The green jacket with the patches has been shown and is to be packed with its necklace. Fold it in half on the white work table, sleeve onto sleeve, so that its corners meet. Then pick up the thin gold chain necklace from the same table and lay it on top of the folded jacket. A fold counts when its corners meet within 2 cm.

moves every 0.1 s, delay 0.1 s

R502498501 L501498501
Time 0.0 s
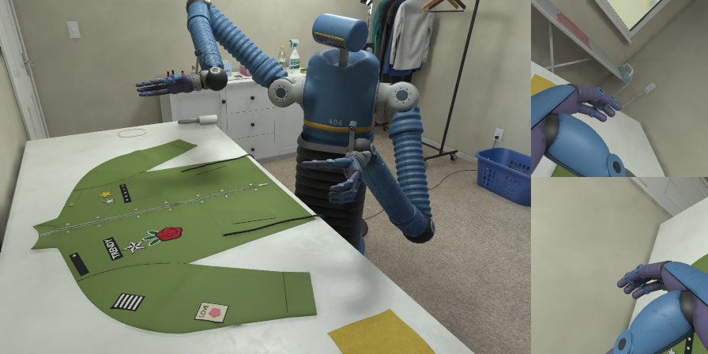C527 R403574564436493423425529560116t515473639i523611642m506611642r489611637e429518693 L536608458409498458458489590116t515527639i523389642m506389642r489389637e647699535

Li499500500m500502500
Li497500500m499521499r500512501
Li495500500m498554482r499550491
Li494500500m500566458r500571464
Li495500500m502547444r502558437
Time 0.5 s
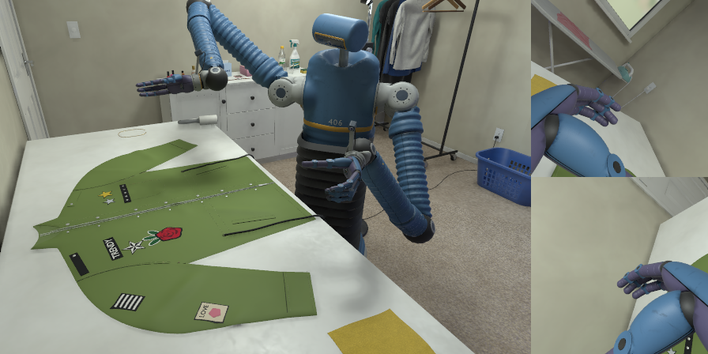C527 R403574564436493423425529560116t515473639i523611642m506611642r489611637e429518693 L536608458409499458458489590108t515527639i520389642m504419638r489412637e646699535

Lr502525448
Lm501504484
Lm500500496r501500493
hold
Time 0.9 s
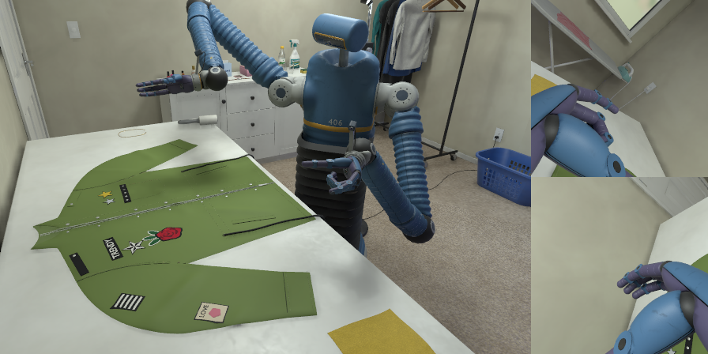C527 R403574564436493423425529560116t515473639i523611642m506611642r489611637e429518693 L536608458409499458458489590085t515527639i515389642m506466582r491469573e646699535

Ri499500500m500498500
Ri497500500m499475498r500488501
Ri495500500m499442479r499450491
Ri494500500m500434453r500429464
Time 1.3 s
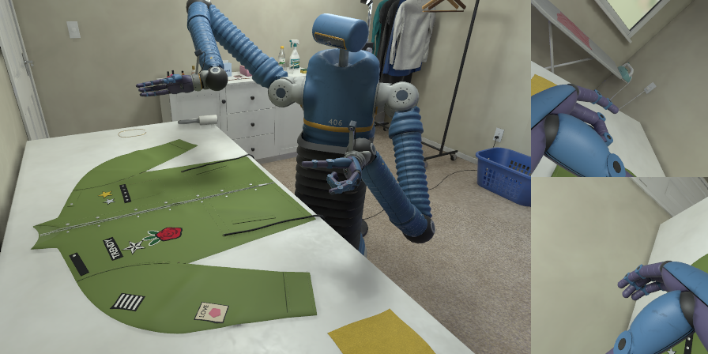C527 R403574564436493423425529560113t515473639i521611642m505592641r489601638e429518693 L536608458409499458458489590085t515527639i515389642m506465581r492469571e646699535

Ri495500500m501457451r502442437
Rm502484465r502475448
hold
Rm500500493r501500493
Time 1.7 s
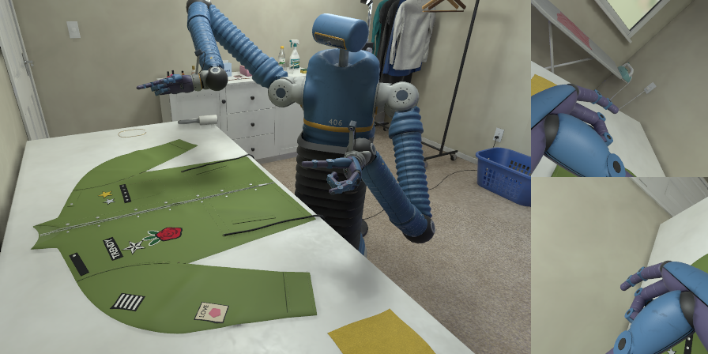C527 R403574564436493423425529560085t515473639i515611642m507534585r491531574e429518693 L536608458409499458458489590085t515527639i515389642m506465581r492469571e646699535

hold
Rm500500499
R501497500498500500500
R501496499496499499500e497502497
R501496498494499498500e498502497
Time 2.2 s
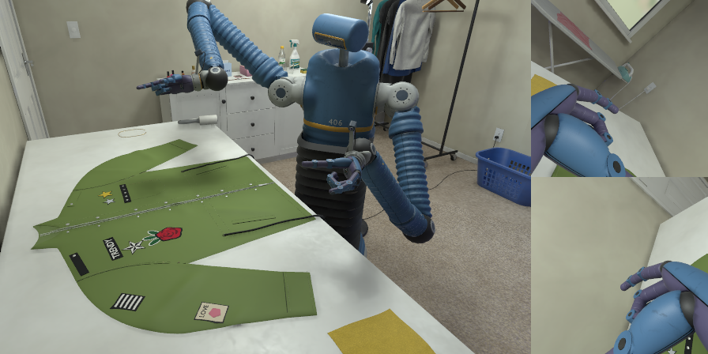C527 R403574564436493423425529559085t515473639i515611642m507534581r492531571e429518693 L536608458409499458458489590085t515527639i515389642m506465581r492469571e646699535

R502495497491499498500e497502496
R502494496489499497500e496504496 L502499500
R502492495487498496500e495504497
R502492495484497495500e495505498
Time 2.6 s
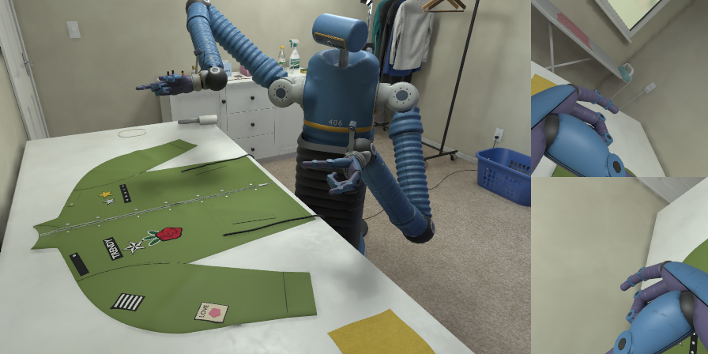C527 R403572562437486424425539554085t515473639i515611642m507534581r492531571e428519693 L536608458409499458458489590085t515527639i515389642m506465581r492469571e646699535

R502492494482497494500e494505497
R501491494480497493500e495506496
R501490493478497492500e494506497
R502491493477497491500e493507497
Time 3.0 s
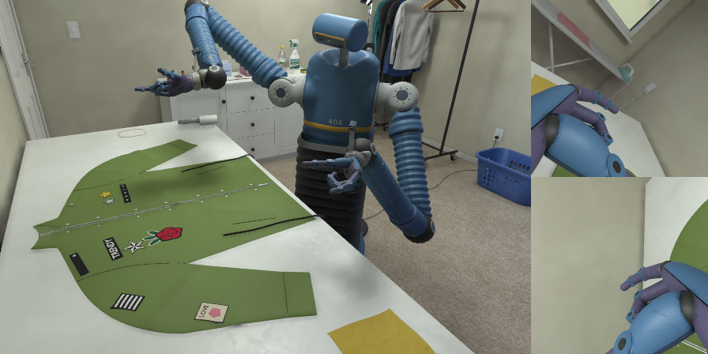C527 R403569560438472427428558539085t515473639i515611642m507534581r492531571e427521693 L536608458409499458458489590085t515527639i515389642m506465581r492469571e647699535

R502491493475496490500e493507497
R501491493474496489500e493508498
R501491492473495488500e493508498
R501492492472495487500e493508497
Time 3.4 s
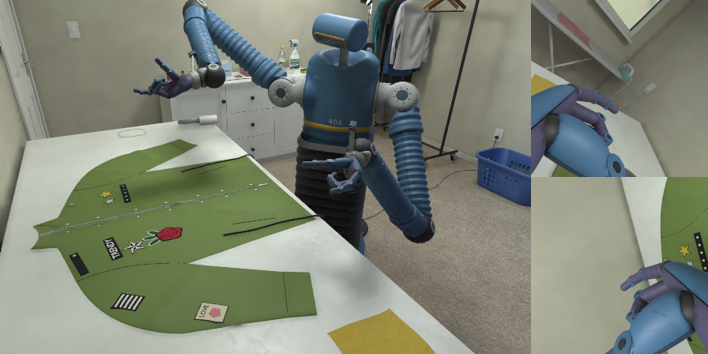C527 R403565557436457437437577511085t515473639i515611642m507534581r492531571e424523693 L536608458409498458458489590085t515527639i515389642m506465581r492469571e647699535

R501492492472495486500e493508498
R501493492472495484500e493509498
R501494491471495483500e492510498
R501495491471494482500e492510498
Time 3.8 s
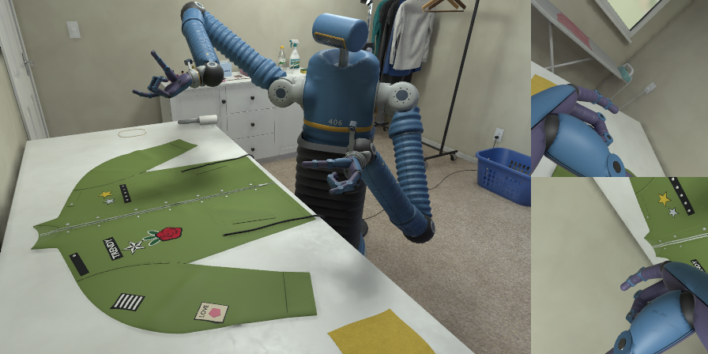C527 R402562554429448452456586473085t515473639i515611642m507534581r492531571e422526692 L536608458409499458458489590085t515527639i515389642m506465581r492469571e647699535

R501496490472494481500e493510498
R502496490472494481500e493509498
R503497489473494480500e493510497
R503496489474493480500e493510499
